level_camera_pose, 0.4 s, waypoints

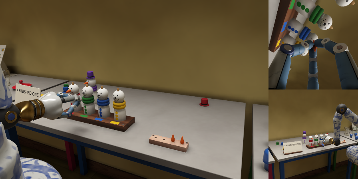R -224 272 718, 53 18 83, 4 -98 18, 5, tips 0 -8 146, 11 5 146, -10 5 147. Base. Camera 392, -1 31 95, 100 4 0
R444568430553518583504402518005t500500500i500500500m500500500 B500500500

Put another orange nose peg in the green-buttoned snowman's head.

R440568440547500588499400500000t500510495i484493490m517493490
